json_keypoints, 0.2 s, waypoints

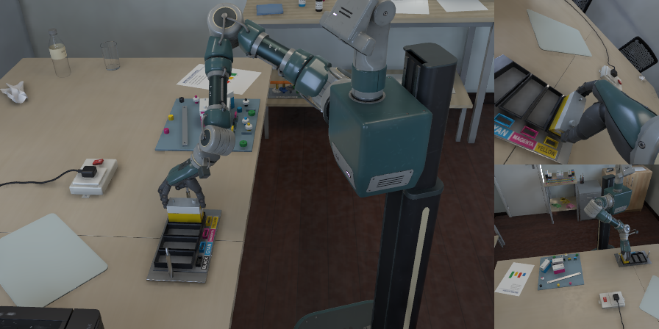R 482 -177 829, 0 -1 -100, 94 -33 0, 84, tips 15 -4 125, 24 96 125, 6 96 125, -10 43 56, -22 42 51. Base. Camera 541 1020 1768, -16 -81 -57, -97 23 -5
{"arm": {"points": [481.8, -176.2, 949.2, 432.3, -160.1, 829.1, 530.9, -194.7, 829.3], "thumb": [15.3, -3.8, 124.7], "index": [23.7, 95.7, 125.4], "middle": [6.3, 95.8, 125.2], "ring": [-10.5, 42.8, 55.9], "little": [-21.9, 41.8, 50.9]}, "base": [0.0, 0.0, 0.000]}

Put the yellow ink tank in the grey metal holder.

{"arm": {"points": [481.1, -175.7, 948.6, 438.7, -162.1, 828.5, 523.5, -191.9, 828.8], "thumb": [14.9, 3.2, 125.2], "index": [23.2, 90.7, 125.9], "middle": [6.3, 91.8, 125.7], "ring": [-10.2, 42.3, 56.0], "little": [-21.5, 41.8, 50.8]}, "base": [0.1, 0.1, 0.000]}
